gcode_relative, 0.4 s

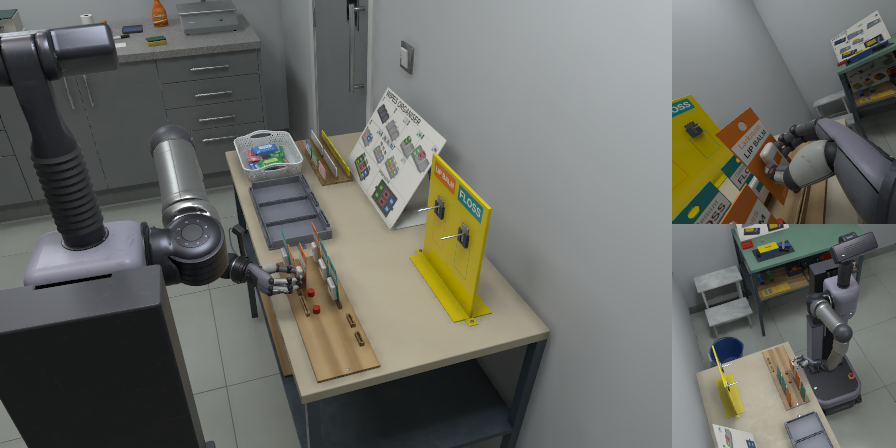R 239 -356 940, 4 -99 -16, -100 -4 0, 19, tips 13 23 104, 20 54 105, 5 55 105, -8 34 51. Base. Camera -706 -210 1744, 80 -20 -57, -26 -97 -1

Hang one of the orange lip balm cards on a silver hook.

G91 G1 X9.2 Y-42.8 Z64.5 A7.3 B0.2 C0.0 S4.5
M100 (ring) 0.0 0.0 -1.5
